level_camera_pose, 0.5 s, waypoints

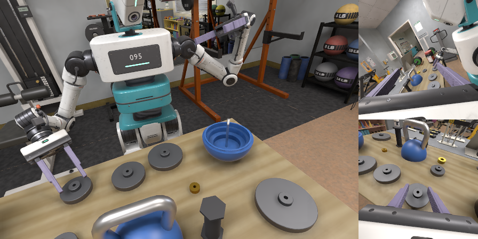R -380 456 375, 58 61 -54, -69 1 -73, 63. L 106 128 732, -70 7 -71, -65 35 67, 128. Base. Camera 506, -5 55 83, 100 9 0
R405614344558561446431501427063 L526532433430507429435535567128 B500500500

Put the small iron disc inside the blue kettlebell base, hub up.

R405616344557561446431500428023
